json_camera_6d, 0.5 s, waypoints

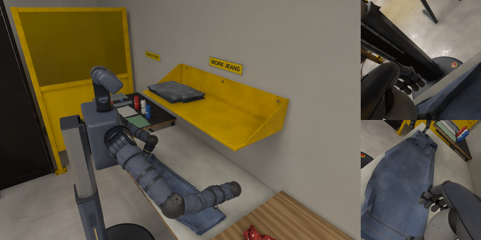R 153 435 1187, -6 86 51, -56 -46 69, 60, tips 15 9 125, 21 84 125, 4 84 125, -13 85 121, -27 87 109. L -266 329 1544, 6 87 49, 85 -30 44, 46, tips 15 -16 124, 21 -77 125, 4 -77 125, -12 -78 122, -27 -79 110. Base. Camera 1832, 1 -89 -45
{"right": {"position": [0.153, 0.435, 1.187], "rotation": [-0.826, 0.243, -0.509, -0.560, -0.457, 0.691], "gripper": 0.060, "thumb": [0.015, 0.009, 0.125], "index": [0.021, 0.084, 0.125], "middle": [0.004, 0.084, 0.125], "ring": [-0.013, 0.085, 0.121], "little": [-0.027, 0.087, 0.109]}, "left": {"position": [-0.266, 0.329, 1.544], "rotation": [-0.527, -0.387, 0.757, 0.848, -0.302, 0.436], "gripper": 0.046, "thumb": [0.015, -0.016, 0.124], "index": [0.021, -0.077, 0.125], "middle": [0.004, -0.077, 0.125], "ring": [-0.012, -0.078, 0.122], "little": [-0.027, -0.079, 0.110]}, "base": [0.000, 0.000, 0.000]}

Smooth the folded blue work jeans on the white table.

{"right": {"position": [0.153, 0.435, 1.187], "rotation": [-0.826, 0.243, -0.509, -0.560, -0.457, 0.691], "gripper": 0.060, "thumb": [0.015, 0.009, 0.125], "index": [0.021, 0.084, 0.126], "middle": [0.004, 0.085, 0.125], "ring": [-0.013, 0.085, 0.121], "little": [-0.027, 0.087, 0.109]}, "left": {"position": [-0.243, 0.267, 1.600], "rotation": [-0.161, -0.448, 0.879, 0.985, -0.019, 0.171], "gripper": 0.046, "thumb": [0.015, -0.016, 0.124], "index": [0.021, -0.077, 0.125], "middle": [0.004, -0.078, 0.125], "ring": [-0.013, -0.077, 0.122], "little": [-0.027, -0.079, 0.110]}, "base": [0.000, 0.000, 0.000]}
